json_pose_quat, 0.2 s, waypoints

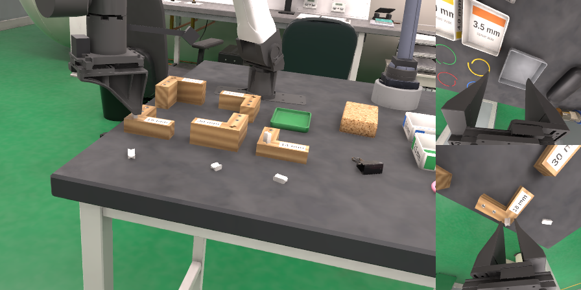R 350 -494 45, 0 0 -100, 78 63 0, 24. L 395 294 109, 2 -1 -100, -5 100 -1, 75. Camera 1014 -281 287, -91 -10 -40, -14 99 8
{"right": {"position": [0.350, -0.494, 0.045], "rotation": [0.002, 0.431, 0.902, -0.001], "gripper": 0.024}, "left": {"position": [0.395, 0.294, 0.109], "rotation": [0.009, -0.026, 1.000, -0.007], "gripper": 0.075}}

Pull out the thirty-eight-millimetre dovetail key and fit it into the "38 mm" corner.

{"right": {"position": [0.349, -0.495, 0.045], "rotation": [0.001, 0.430, 0.903, -0.004], "gripper": 0.008}}
